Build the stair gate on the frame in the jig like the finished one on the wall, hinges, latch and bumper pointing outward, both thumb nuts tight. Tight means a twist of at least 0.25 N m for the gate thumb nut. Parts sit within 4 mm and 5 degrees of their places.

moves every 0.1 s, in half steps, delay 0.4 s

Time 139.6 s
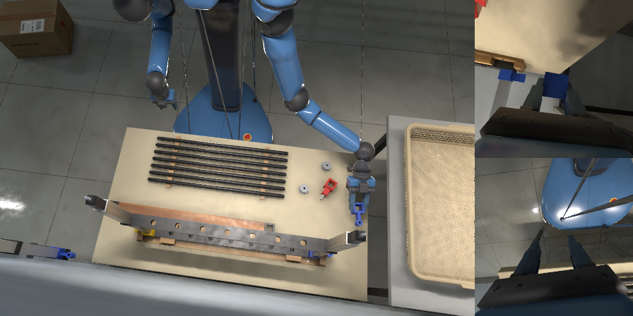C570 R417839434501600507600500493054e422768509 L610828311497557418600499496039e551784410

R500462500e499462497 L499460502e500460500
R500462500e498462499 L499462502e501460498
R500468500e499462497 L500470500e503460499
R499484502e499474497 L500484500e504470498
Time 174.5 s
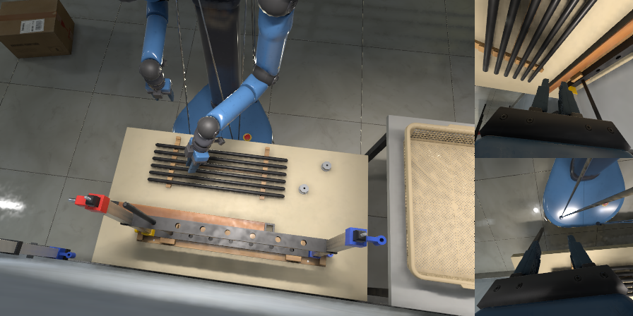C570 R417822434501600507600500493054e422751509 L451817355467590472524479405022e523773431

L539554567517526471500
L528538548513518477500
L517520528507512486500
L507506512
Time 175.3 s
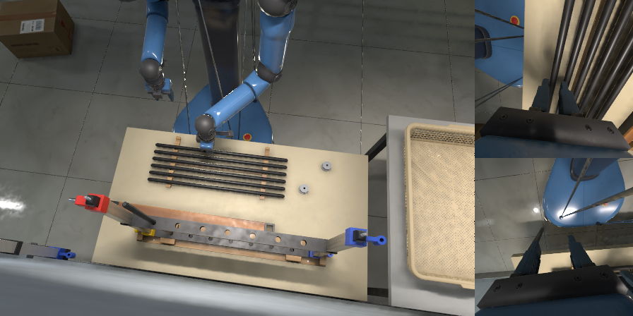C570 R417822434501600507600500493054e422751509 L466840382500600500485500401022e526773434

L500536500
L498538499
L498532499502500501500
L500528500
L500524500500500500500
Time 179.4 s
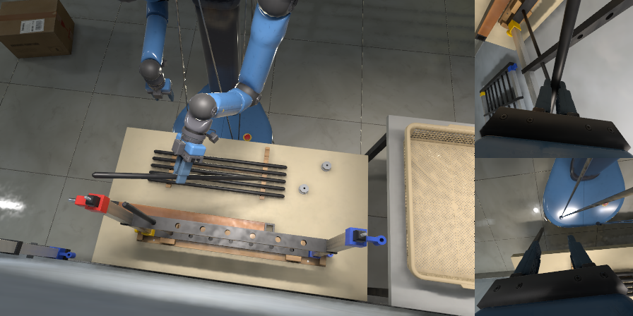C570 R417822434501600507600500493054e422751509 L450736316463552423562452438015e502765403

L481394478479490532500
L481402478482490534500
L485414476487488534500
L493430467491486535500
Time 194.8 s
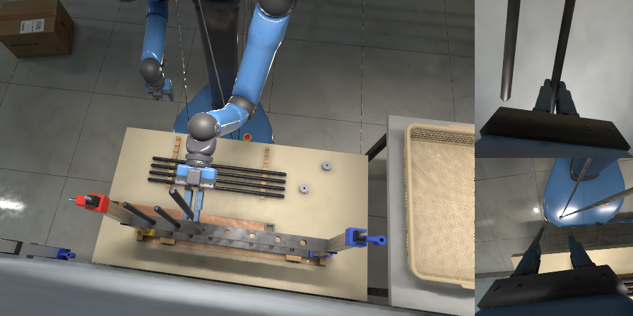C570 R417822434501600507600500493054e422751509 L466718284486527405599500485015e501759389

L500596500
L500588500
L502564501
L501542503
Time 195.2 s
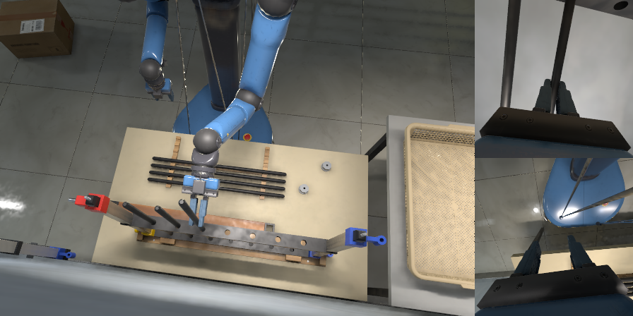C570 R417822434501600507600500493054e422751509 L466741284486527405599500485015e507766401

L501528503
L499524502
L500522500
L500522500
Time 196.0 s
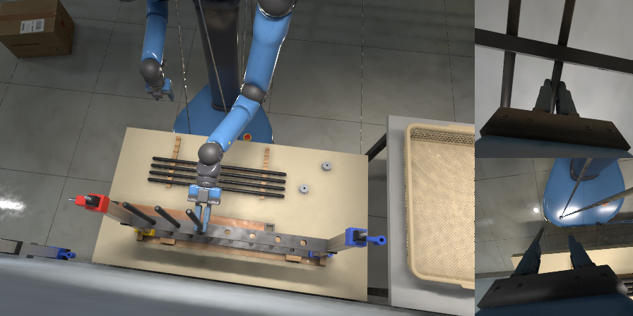C570 R417822434501600507600500493054e422751509 L466762284486528405599500485015e511769407

hold
L500500500500500500515
hold
hold
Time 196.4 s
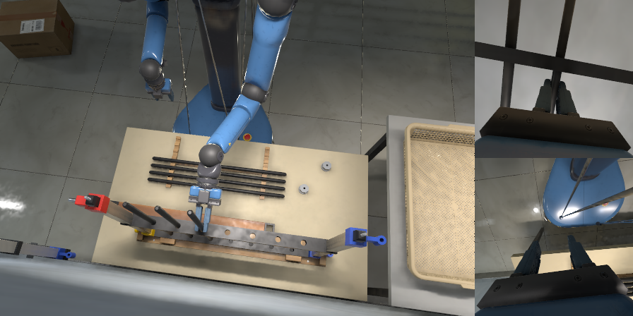C570 R417822434501600507600500493054e422751509 L466765285486528405599500485015e511769408

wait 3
L501496513
L507488536
L509486554501500498492
L507488565502502497500
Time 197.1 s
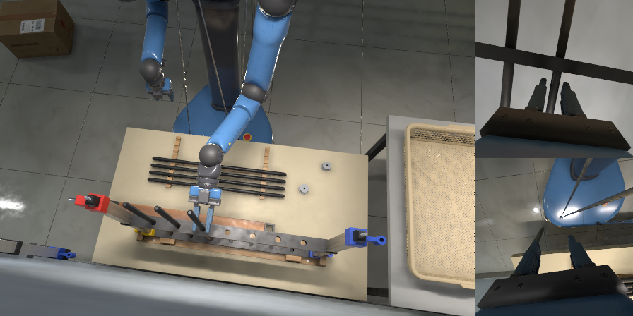C570 R417822434501600507600500493054e422751509 L466765285486528405599500485030e511769408

L500508565507506490500
L491540559515514478500
L484564557521520468500
L482578555526526465500
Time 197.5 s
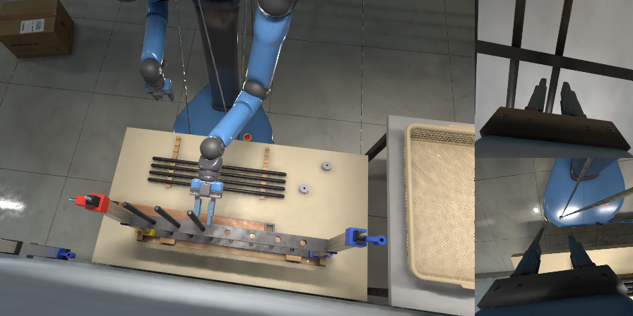C570 R417822434501600507600500493054e422751509 L468763293486528405599499485030e515771416

L482584555527530463500
L485584558527532463500
L488582562528534466500
L490580565528534468500
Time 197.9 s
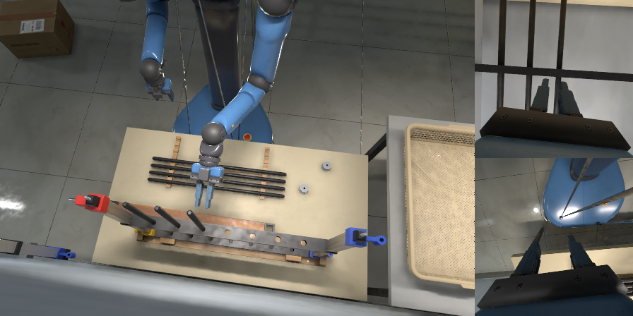C570 R417822434501600507600500493054e422751509 L465773307481543412595484472022e518773423

L491578567527536470500
L495576569527538470500
L498578571527538470500
L500576572528538473500
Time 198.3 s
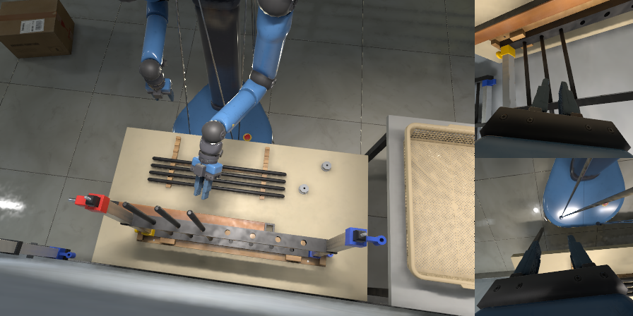C570 R417822434501600507600500493054e422751509 L462791321476566429577469445022e520773426

L503576572528538473500
L504574573528538473500
L504572570528540473500
L505572568528540473500
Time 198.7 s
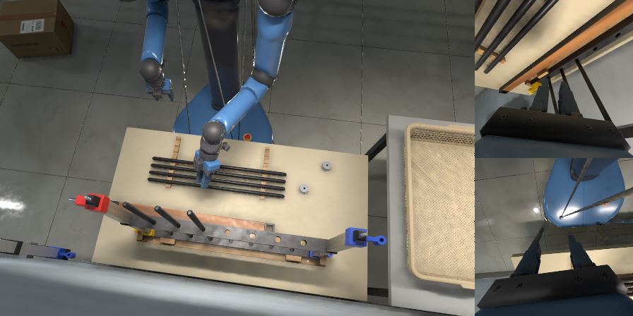C570 R417822434501600507600500493054e422751509 L461809336476584452550468419022e521773428

L505568564527538475500
L506560559526536476500
L504548548521530480500
L502532533514522486500
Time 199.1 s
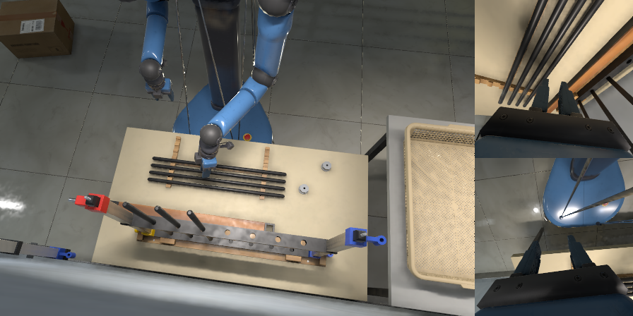C570 R417822434501600507600500493054e422751509 L462826352484596477517480403022e520773428

L504518519510514492500
L502506508
hold
L500500500500500500500
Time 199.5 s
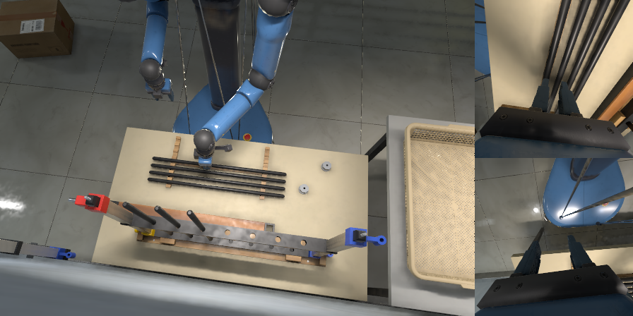C570 R417822434501600507600500493054e422751509 L463838364498600497490497401022e517773425

hold
L498510499
L497528501
L497538501
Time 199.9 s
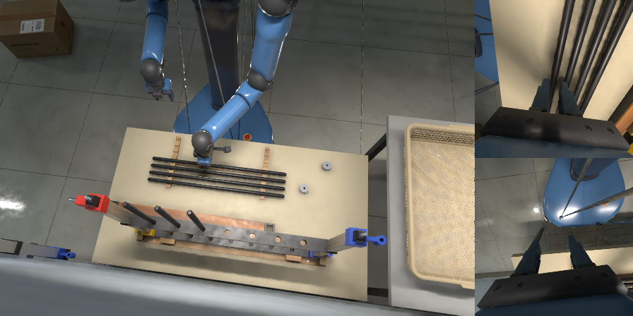C570 R417822434501600507600500493054e422751509 L463840366500600500485500401022e517773424

L500536500
L502530501
L502526501
L500520500
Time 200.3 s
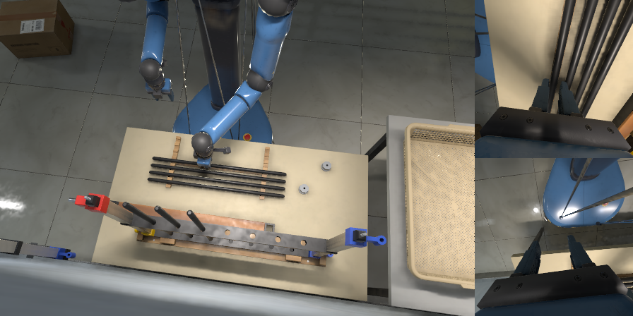C570 R417822434501600507600500493054e422751509 L463845366500600500485500401022e516773424

hold
hold
L500500500498500499478
hold
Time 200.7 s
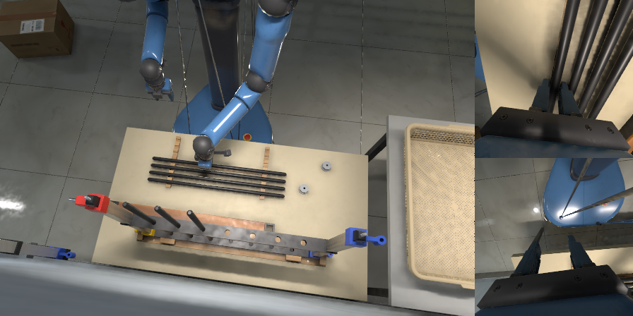C570 R417822434501600507600500493054e422751509 L463851366500600500485500401022e515772423

hold
hold
hold
hold
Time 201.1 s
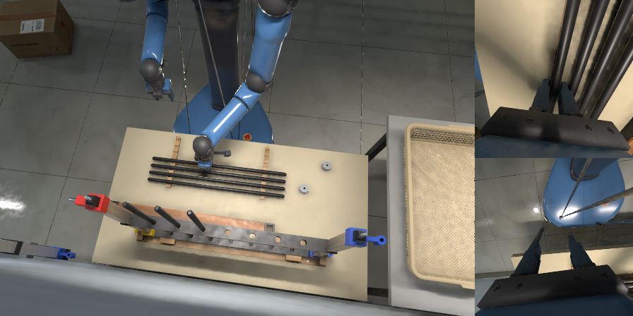C570 R417822434501600507600500493054e422751509 L463852366500600499485499401017e515772423

L500470500
L501440498
L501420491498496503500
L503406485496490507500
L507398471491482513500
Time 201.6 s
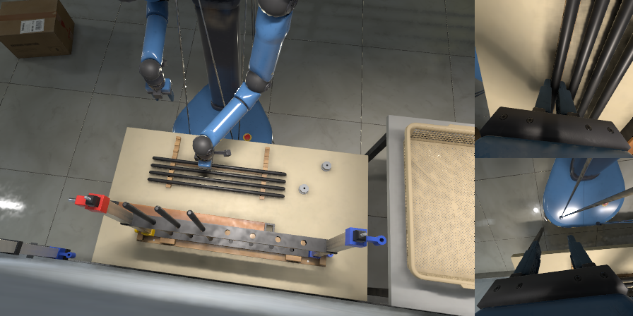C570 R417822434501600507600500493054e422751509 L463849366500600499485499401015e516773423

L510398456487476520500
L515400450484472520500
L515400450482470519500
L516400451482472519500
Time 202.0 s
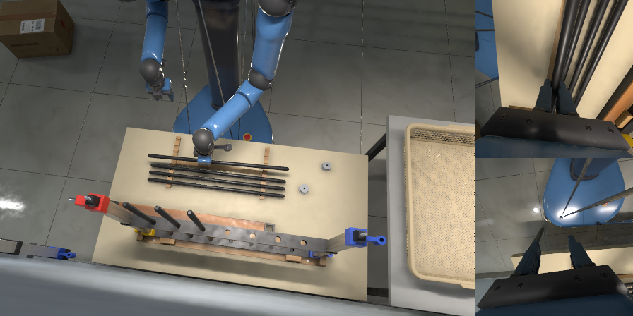C570 R417822434501600507600500493054e422751509 L464829362494600495493495400015e519773426

L516398451482474519500
L518394452481472521500
L518392452481472521500
L518392452481474521500
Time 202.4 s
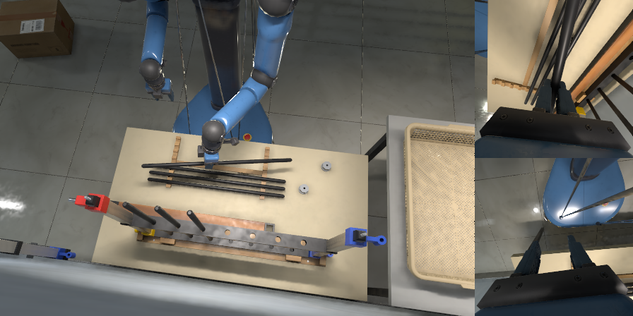C570 R417822434501600507600500493054e422751509 L467806351481596479517483403015e521773427

L520390453479474520500
L520388453479474520500
L518386455478474522500
L517384453478476522500
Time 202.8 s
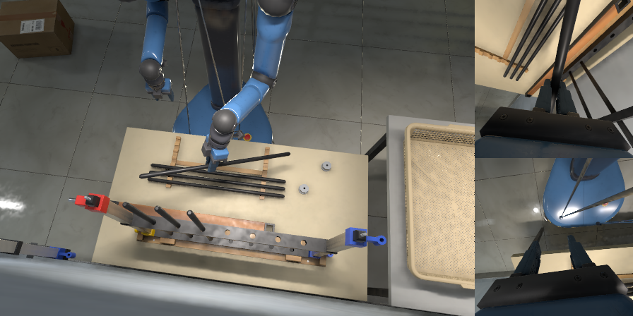C570 R417822434501600507600500493054e422751509 L471782340471587461541474413015e520773423

L517384453478476522500
L514384454477478523500
L512384453477478523500
L511382452477478523500
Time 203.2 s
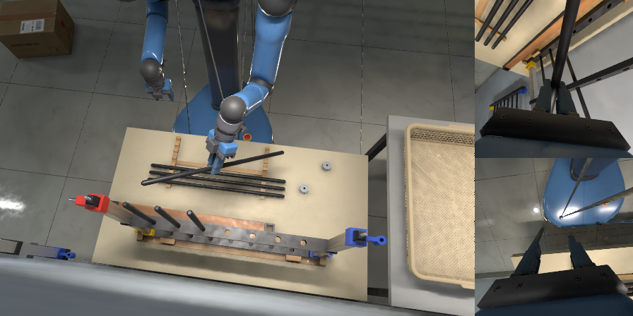C570 R417822434501600507600500493054e422751509 L476757330468574441562470428015e517771414

L509384451477480523500
L509386448474480524500
L510388446474480524500
L508392445474482524500
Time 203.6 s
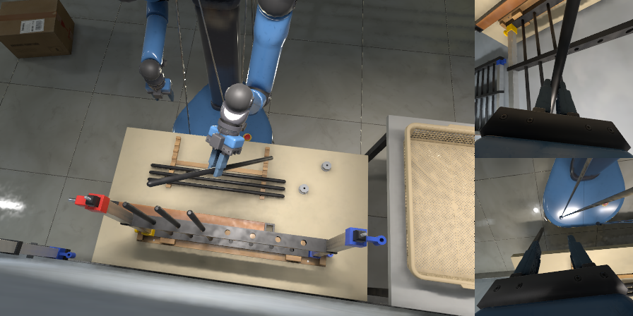C570 R417822434501600507600500493054e422751509 L479731319467557424579472445015e512767401

L509398443474482524500
L511404437473482525500
L514414432473482525500
L516434429474484524500
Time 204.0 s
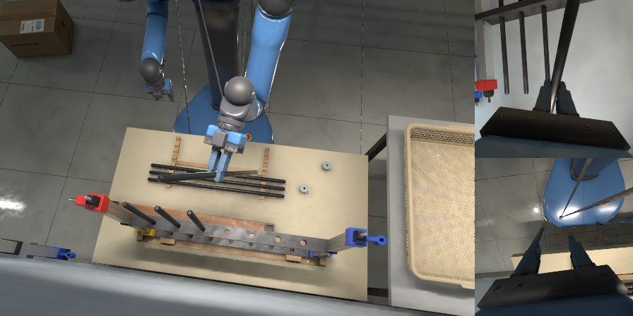C570 R417822434501600507600500493054e422751509 L481703305472532410592481465015e508759387

L516456426477486520500
L515480438483488515500
L512496453489492512500
L507502476494496506500
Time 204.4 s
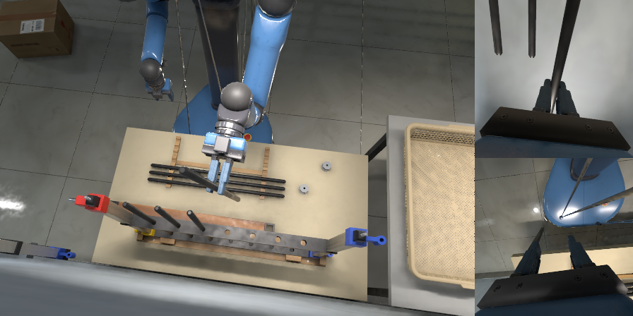C570 R417822434501600507600500493054e422751509 L483687292479511403597493478015e506754379

hold
L501500503500500500500
hold
L499502502
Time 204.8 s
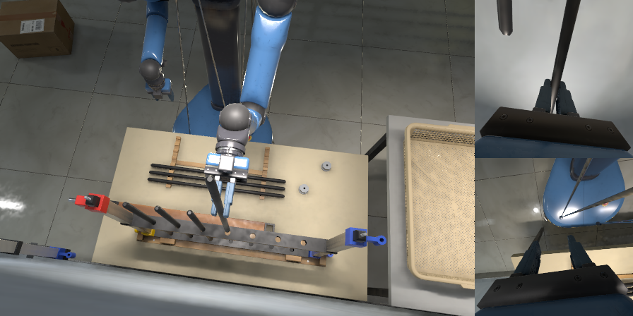C570 R417822434501600507600500493054e422751509 L486685281485500401599500485015e507753378

L497510501
L497518501503498499500
L500522500
L500522500500500500500
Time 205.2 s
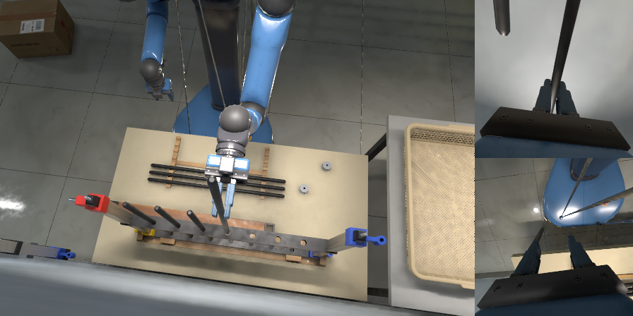C570 R417822434501600507600500493054e422751509 L486685281485500401599500485015e507753379

L502522501
L501524503
L499528502
L500540500
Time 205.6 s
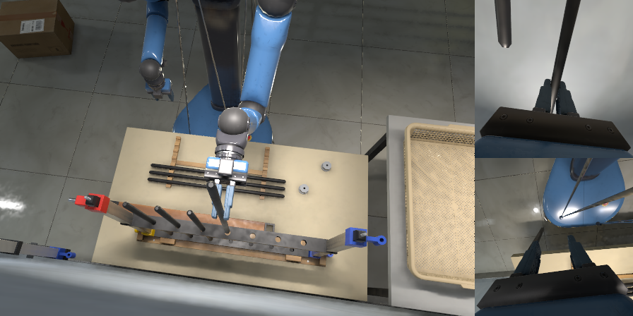C570 R417822434501600507600500493054e422751509 L486690281486501401599500486015e508756381

L500564500
L500586500
L502596501
L501600503
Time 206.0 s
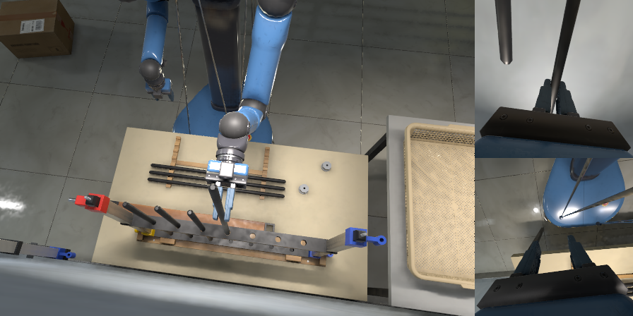C570 R417822434501600507600500493054e422751509 L486697281486501401599500486015e510759386

L499604502
L500604500
L500604500
L500602500
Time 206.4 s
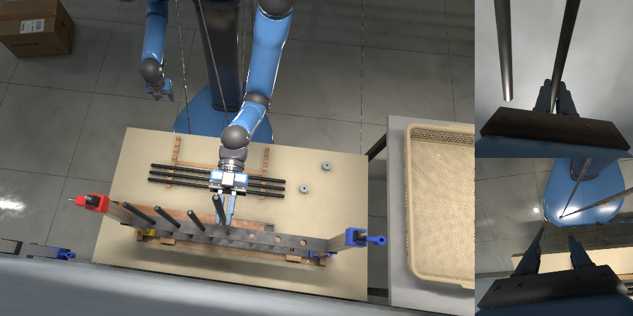C570 R417822434501600507600500493054e422751509 L486718281486500401599500486015e514766399

L499596502
L501586503
L501564503
L500542500
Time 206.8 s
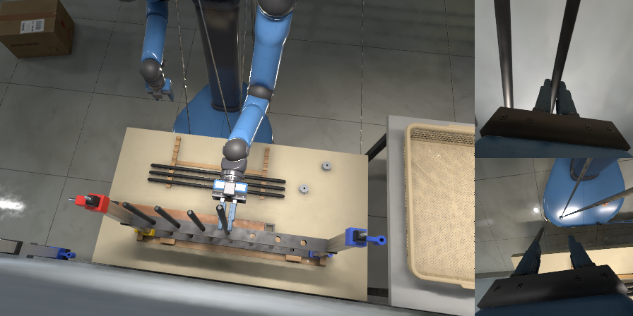C570 R417822434501600507600500493054e422751509 L486742281486500401599500486015e517770410

L500528500
L500522500
L500522500
L499520502
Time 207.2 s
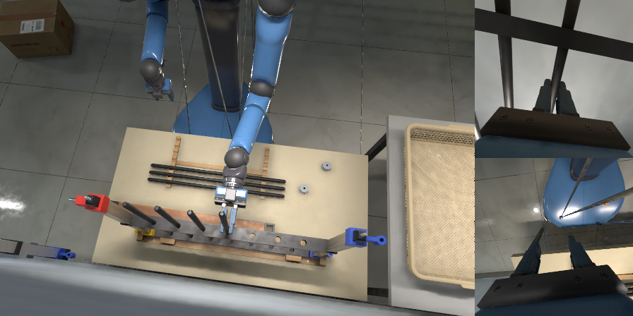C570 R417822434501600507600500493054e422751509 L486757281486501401599500486015e519771414

L499520502
L500520500
L500512500
hold
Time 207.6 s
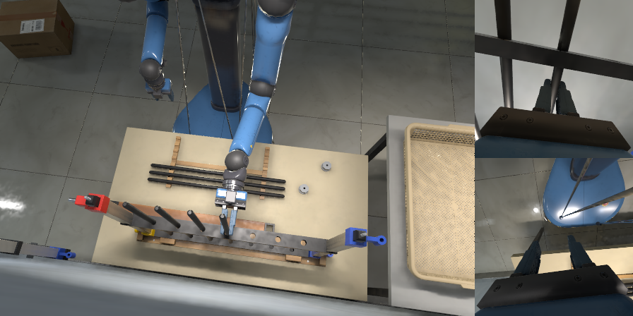C570 R417822434501600507600500493054e422751509 L486762281486501401599500486015e519772415

hold
L500500500500500500515
hold
hold
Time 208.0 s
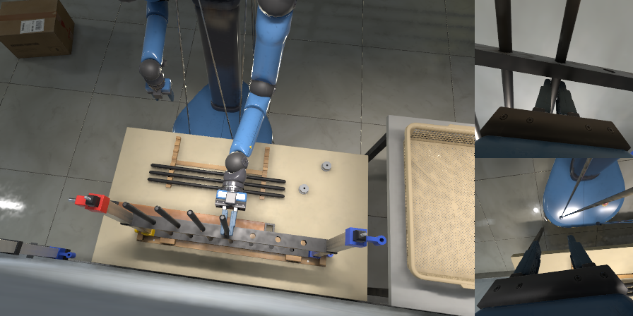C570 R417822434501600507600500493054e422751509 L486765281486501401599500486015e519772415

hold
hold
hold
L502498516
L507498541
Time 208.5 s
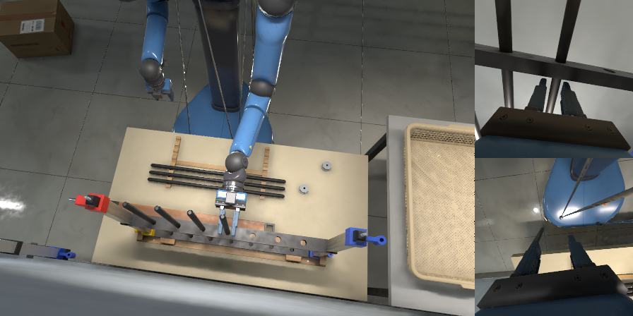C570 R417822434501600507600500493054e422751509 L486765281486501401599500486030e519772415

L510502560503500502492
L512506568506498506500
L512516561512494511500
L513532545523488520500
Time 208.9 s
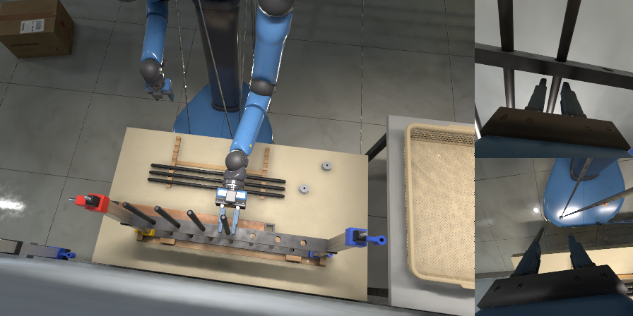C570 R417822434501600507600500493054e422751509 L486765285486501401599500486030e520772419

L513544535532484528500
L509552533538482533500
L508556534541480532500
L508556539541478532500
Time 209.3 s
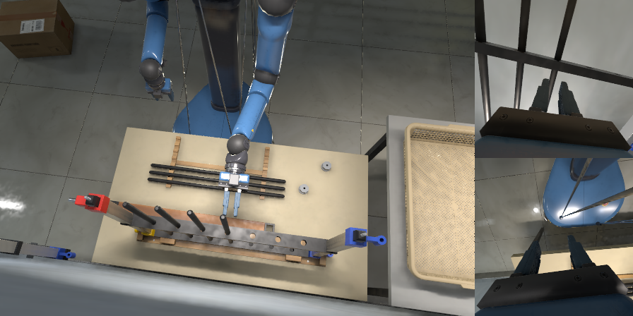C570 R417822434501600507600500493054e422751509 L489769298490510401599511491022e524773430

L504554544541478532500
L502552547542478531500
L501550552542476531500
L499548555543476529500
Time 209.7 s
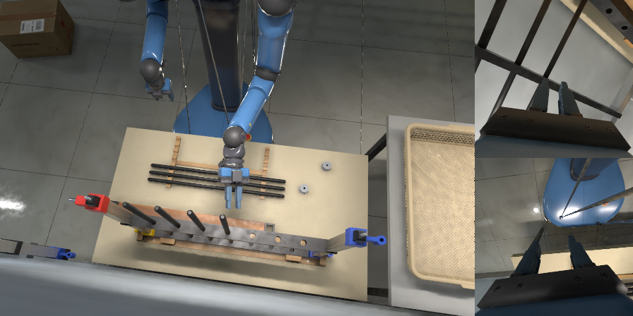C570 R417822434501600507600500493054e422751509 L491781306499538408593535513022e524773432

L497548558542476528500
L495546562542474528500
L494544563544474527500
L491540564544476527500
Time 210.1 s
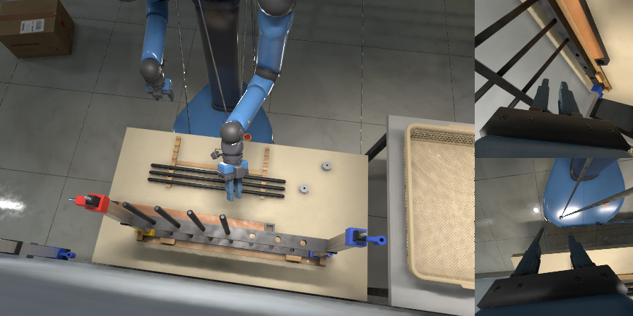C570 R417822434501600507600500493054e422751509 L491792318501566425578547542022e524773432

L489538563544476525500
L489538560544474525500
L487536559544474525500
L485532558544474525500
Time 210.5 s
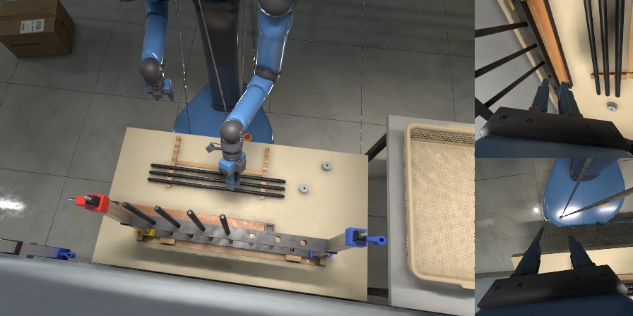C570 R417822434501600507600500493054e422751509 L490802332497586450556543571022e524773431

L484528552542474523500
L484524545540476522500
L487518537535480519500
L490510525526484515500
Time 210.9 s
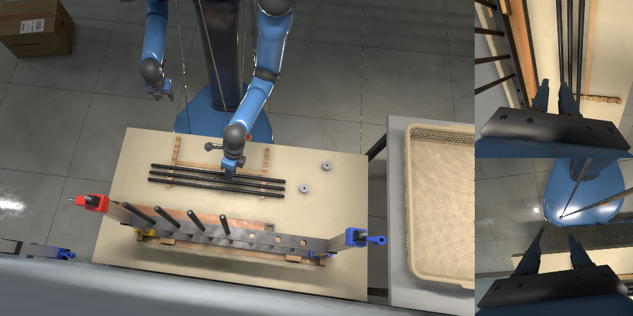C570 R417822434501600507600500493054e422751509 L487810346487597479533524591022e523773430

L494506513516490508500
L498502506
hold
hold
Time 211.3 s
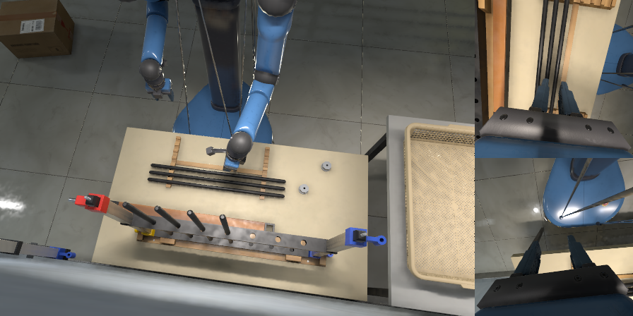C570 R417822434501600507600500493054e422751509 L484814354474596502516502599022e523773428

hold
R500504500 L498504499
R500514500e498516499 L498514499e500514500
R500530500e498534499 L500530500e500532500
R500542500e498542499 L502542501e501542503
R500550500e499544497 L500550500e501542503
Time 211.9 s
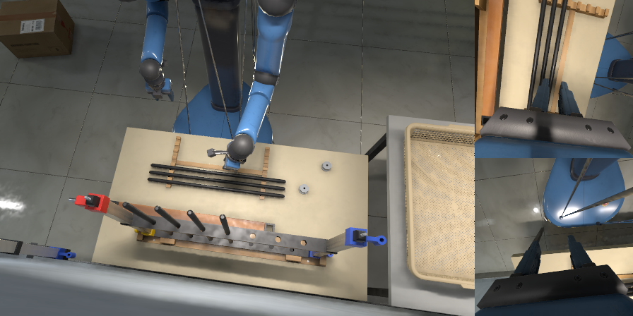C570 R417822434501600507600500493054e422751509 L483815355473596504514500599022e523773427

R500550500e501542498 L500550500e501542503
R500544500e501542498 L500544500e501540503
R500536500e500540500 L500536500e500540500
R500538500e500540500 L500538500e500540500
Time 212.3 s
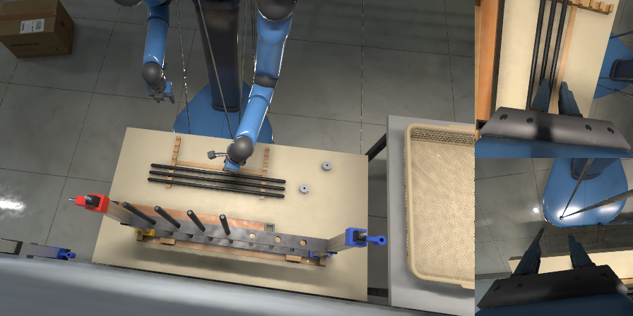C570 R417830434501600507600500493054e421759508 L483823355473596504514500599022e523781427

R499540502e500540500 L500540500e500540500
R500536500e500540500 L500536500e500540500
R500524500e499540502 L500524500e499540497
R500510500
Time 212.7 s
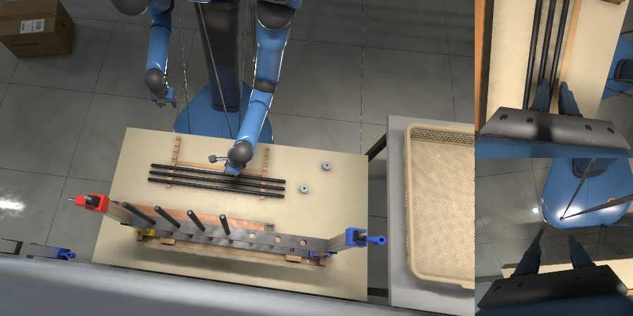C570 R417840434501600507600500493054e422768508 L483833355473596504514500599022e523791428

hold
L500500500
hold
hold
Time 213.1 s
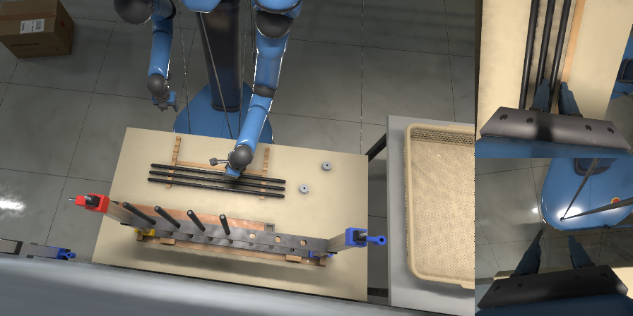C570 R417847434501600507600500493054e422776509 L483840355473596504515500599022e523798427

L500520500
L500540500499500502500
L500540500
L500532500
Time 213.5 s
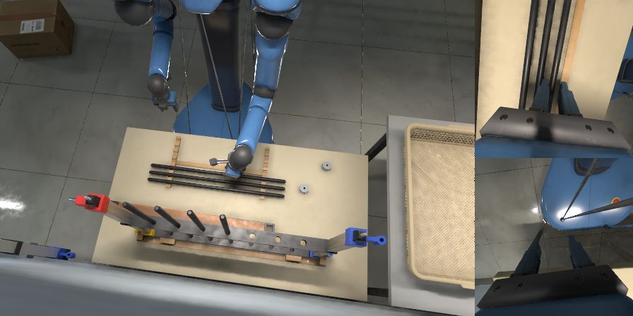C570 R417846434501600507600500493054e422775509 L483839355473596504514500599022e523798427

L500530500
L500526500
L500514500
L500504500
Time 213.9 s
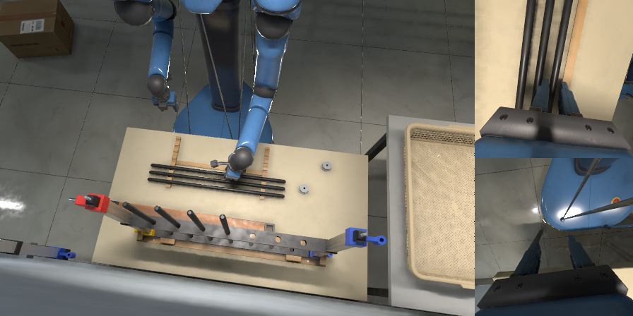C570 R417847434501600507600500493054e422775509 L483847355472596504515500599022e523798428

hold
L500500500500500500478
hold
hold
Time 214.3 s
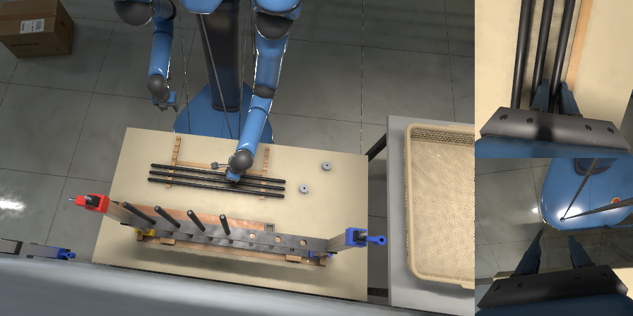C570 R417847434501600507600500493054e422775509 L483851355472596504514500599022e523798429

hold
hold
hold
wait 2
L500474500
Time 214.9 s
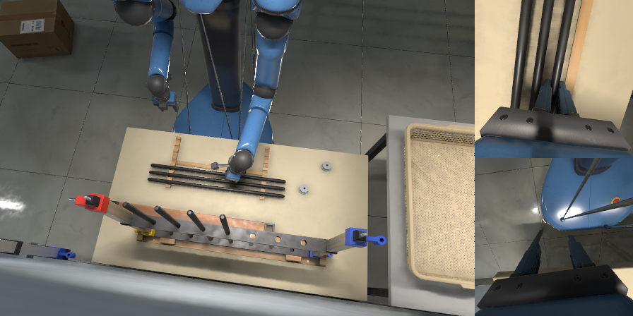C570 R417847434501600507600500493054e422775509 L483851355472596504514500599015e523798429

L500444500
L500420493494504501500
L504408486489510502500
L508408474483518503500
L510414463476524503500
